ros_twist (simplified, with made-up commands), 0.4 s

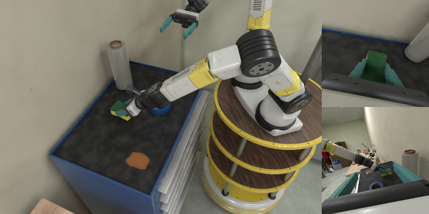R 451 -236 265, 71 69 -13, 70 -72 1, 110. L 744 -37 56, 55 -53 -65, -69 -73 1, 53. Camera 713 698 819, -13 -67 -73, -97 24 -5

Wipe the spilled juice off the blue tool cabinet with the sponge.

right_twist: {linear: {x: 0.000, y: 0.000, z: 0.000}, angular: {x: 0.00, y: 0.00, z: 0.00}}
right_gripper: {position: 0.110}
left_twist: {linear: {x: -0.001, y: 0.180, z: 0.010}, angular: {x: 0.00, y: 0.00, z: 0.64}}
left_gripper: {position: 0.051}
